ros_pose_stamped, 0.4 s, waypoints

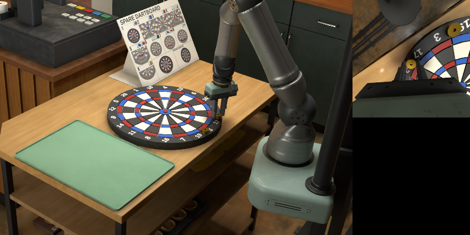R 311 -216 52, 0 0 -100, 74 68 0, 25. Base. Camera 75 1518 1029, 19 -84 -50, -96 -26 7
pose: {position: {x: 0.3109, y: -0.2161, z: 0.0522}, orientation: {x: 0.402, y: 0.916, z: -0.001, w: 0.000}}
gripper: {position: 0.0253}
base: {forward: 0.0000, left: 0.0000, turn_left: 0.000}

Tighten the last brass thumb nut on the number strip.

pose: {position: {x: 0.3105, y: -0.2151, z: 0.0533}, orientation: {x: 0.409, y: 0.912, z: -0.001, w: 0.000}}
gripper: {position: 0.0393}
base: {forward: -0.0001, left: -0.0001, turn_left: 0.000}
